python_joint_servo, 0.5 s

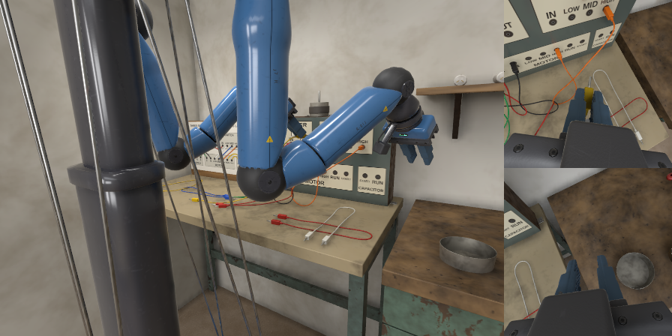R joints 40 -11 137 15 -86 -18, 416 -418 232, 64 -20 -74, -30 -95 -1, 27. L joints -37 6 128 -3 -92 3, 470 -64 280, 57 -36 -74, -54 -84 0, 12. Torso joints 742. Base. Camera -365 -493 373, 78 59 -22, 60 -80 -5
right.servo_j([0.690, -0.187, 2.382, 0.261, -1.501, -0.309])
right.gripper.move(0.027)
left.servo_j([-0.647, 0.110, 2.238, -0.052, -1.608, 0.054])
left.gripper.move(0.012)
torso.move(0.742)
base.move(0.000, 0.000, 0.000)

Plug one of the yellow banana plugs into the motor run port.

right.servo_j([0.690, -0.185, 2.379, 0.261, -1.501, -0.310])
left.servo_j([-0.793, 0.150, 1.868, -0.463, -1.430, 0.634])
left.gripper.move(0.000)
